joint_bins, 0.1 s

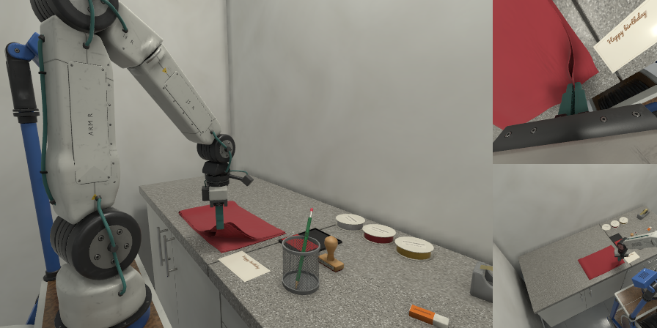R joints -19 -3 142 2 40 42, 552 85 62, 1 3 -100, -42 -91 -3, 3. Camera 222 -655 402, 49 85 -20, 86 -50 -3

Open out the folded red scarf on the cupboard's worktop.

128 127 128 128 129 128 10
